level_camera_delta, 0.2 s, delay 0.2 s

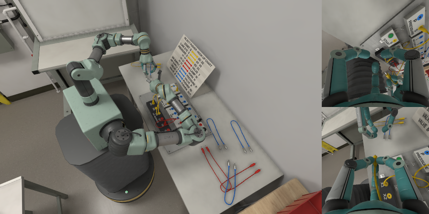R -60 858 792, -37 54 75, 73 68 -12, 6, tips 0 -11 145, 9 6 145, -10 6 145. L -88 891 918, 9 94 -32, 96 0 27, 28, tips 0 22 133, 19 -11 132, -19 -11 132. Base. Camera 1044, 0 82 57, 100 0 0

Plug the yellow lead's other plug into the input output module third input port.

R517508452484453438516t500524484i471483476m530483475 L543490512512498504501t500501500i500500500m500500500 B500500500
